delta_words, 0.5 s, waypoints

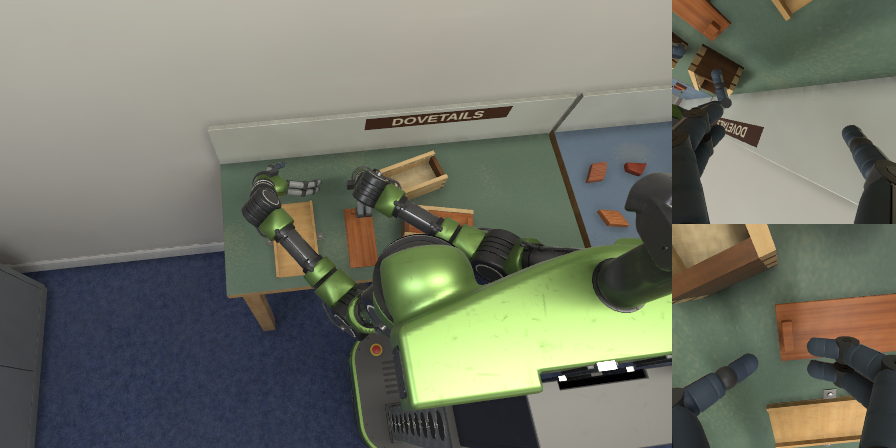R 117 1351 598, 0 100 -3, 11 -3 -99, 42, tips 0 -32 131, 12 28 131, -12 28 131. L -64 1272 643, 60 59 54, -77 23 60, 117, tips 0 67 145, 12 -66 147, -12 -66 146. Base. Camera 2256, 3 93 36, 100 -3 0

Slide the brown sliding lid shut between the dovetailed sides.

R left 2 down 6 near 5 tipnear 1 close 21t500514496i500489498m500489498 L left 6 up 1 near 1 ccw 1 close 1t500500500i500500500m500501500 B500500500
